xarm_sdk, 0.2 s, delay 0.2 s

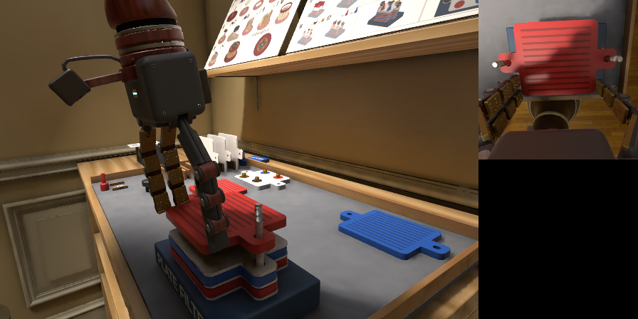R 417 -2 110, 13 2 -99, 16 -99 0, 119. Camera 350 -313 252, 38 90 -23, 92 -39 -4
arm.set_servo_cartesian([417.0, -2.1, 110.2, 179.8, -7.6, 9.0])
arm.set_gripper_position(766)

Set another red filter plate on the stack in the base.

arm.set_servo_cartesian([416.4, -2.3, 89.4, 179.8, -7.8, 8.9])
arm.set_gripper_position(708)
